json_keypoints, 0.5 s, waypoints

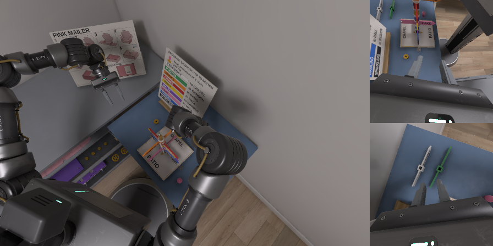R 539 -264 139, 9 -45 -89, -98 -20 0, 28. L 513 189 246, -43 -56 -70, -79 61 1, 44. Base. Camera 264 -249 961, 36 14 -92, 40 -91 2
{"right": {"points": [528.2, -210.4, 245.3, 562.7, -259.5, 138.7, 516.0, -269.1, 138.7]}, "left": {"points": [565.0, 256.9, 331.0, 487.7, 208.8, 246.7, 538.3, 170.1, 246.3]}, "base": [0.0, 0.0, 0.000]}

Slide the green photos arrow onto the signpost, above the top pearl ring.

{"right": {"points": [558.6, -234.6, 180.8, 562.2, -290.3, 72.0, 517.9, -272.5, 71.9]}, "left": {"points": [564.9, 257.0, 331.0, 487.5, 208.9, 246.7, 538.1, 170.3, 246.3]}}
